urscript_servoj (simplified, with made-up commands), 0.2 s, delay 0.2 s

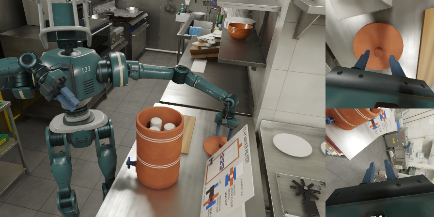R joints 118 42 -84 126 -98 58 -40, 419 -7 451, 57 58 -58, 40 41 82, 27. L joints 18 83 -30 51 -85 78 -93, 309 714 94, 2 -5 -100, -83 -56 1, 56. Torso joints 484. Base. Camera 1259 12 919, -81 30 -51, 32 95 4
right: servoj([2.0518, 0.7379, -1.4678, 2.1922, -1.7170, 1.0043, -0.6905])
right: rq_move(192)
left: servoj([0.3152, 1.4489, -0.5209, 0.8891, -1.4760, 1.3542, -1.6263])
left: rq_move(125)
set_torso([0.484])
set_base([0.000, 0.000, 0.0000])

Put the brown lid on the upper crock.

left: servoj([0.3831, 1.4169, -0.5326, 0.8565, -1.5959, 1.3812, -1.6629])
set_base([0.000, 0.000, -0.0001])
